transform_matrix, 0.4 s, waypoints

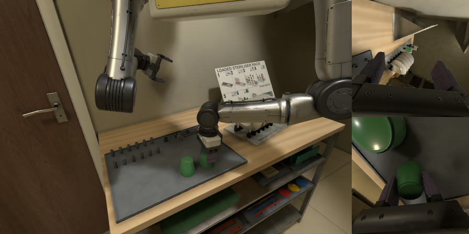R -8 7 48, 0 0 -100, 88 48 0, 47. L 277 248 310, 65 -61 -45, 24 -39 89, 94. Base. Camera -530 -31 474, 86 25 -45, 25 -97 -6
right matrix: -0.481 0.877 0.002 -0.008 0.877 0.481 0.000 0.007 -0.001 0.001 -1.000 0.048; gripper: 0.047
left matrix: 0.716 0.243 0.655 0.277 0.690 -0.391 -0.609 0.248 0.108 0.888 -0.448 0.310; gripper: 0.094
base: 0.000 0.000 0.000

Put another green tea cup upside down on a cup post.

right matrix: -0.481 0.877 0.000 -0.003 0.877 0.481 0.000 0.002 0.000 0.000 -1.000 0.079; gripper: 0.038
